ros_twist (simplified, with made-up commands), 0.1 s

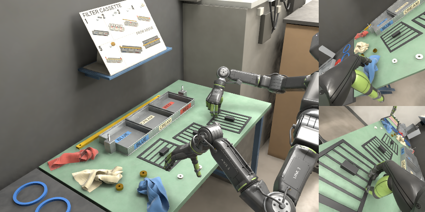R 544 -201 25, 0 0 -100, 2 100 0, 22, tips 15 28 124, 24 65 125, 6 66 125, -10 40 66, -22 39 59. L 424 411 131, 0 0 -100, -100 0 0, 96, tips 15 12 123, 21 -106 124, 4 -106 125, -13 -107 122, -28 -104 102. Base. Camera -14 1237 915, 48 -74 -48, -85 -52 -5

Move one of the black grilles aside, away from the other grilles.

right_twist: {linear: {x: -0.010, y: 0.007, z: 0.012}, angular: {x: 0.00, y: 0.00, z: 0.00}}
right_gripper: {position: 0.034}
right_thumb: {thumb_x: 0.000, thumb_y: -0.032, thumb_z: -0.003}
right_index: {index_x: -0.005, index_y: 0.029, index_z: 0.001}
right_middle: {middle_x: 0.002, middle_y: 0.029, middle_z: -0.001}
right_ring: {ring_x: 0.000, ring_y: 0.000, ring_z: 0.000}
right_little: {little_x: 0.000, little_y: 0.000, little_z: 0.000}
left_twist: {linear: {x: 0.000, y: 0.000, z: 0.000}, angular: {x: 0.00, y: 0.00, z: 0.00}}
left_gripper: {position: 0.096}
left_thumb: {thumb_x: 0.000, thumb_y: 0.000, thumb_z: 0.000}
left_index: {index_x: 0.000, index_y: 0.000, index_z: 0.000}
left_middle: {middle_x: 0.000, middle_y: 0.000, middle_z: 0.000}
left_ring: {ring_x: 0.000, ring_y: 0.000, ring_z: 0.000}
left_little: {little_x: 0.000, little_y: 0.000, little_z: 0.000}
cmd_vel: {linear: {x: 0.000, y: 0.000}, angular: {z: 0.00}}
